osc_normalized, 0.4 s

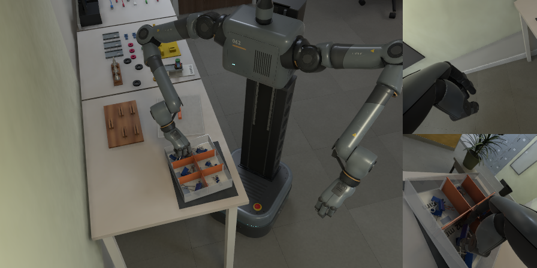R 411 -164 47, 1 0 -100, 25 97 0, 15, tips 17 26 123, 26 70 125, 6 44 67, -13 42 59. L 463 470 201, -1 -1 -100, -96 28 1, 15, tips 17 -31 123, 25 -63 125, 6 -63 125, -13 -41 67. Base. Camera 1275 521 1383, -56 -37 -74, -53 85 -3

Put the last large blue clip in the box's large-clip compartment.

[0.000, 0.000, 0.000, 0.000, 0.000, 0.000, 0.61, -0.002, -0.034, 0.001, 0.001, 0.025, 0.001, 0.000, 0.000, 0.000, 0.000, 0.000, 0.000, 0.000, 0.000, 0.000, 0.000, 0.000, 0.000, 0.68, 0.000, 0.000, 0.000, 0.000, 0.000, 0.000, 0.000, 0.000, 0.000, 0.000, 0.000, 0.000, 0.000, 0.000, 0.000]
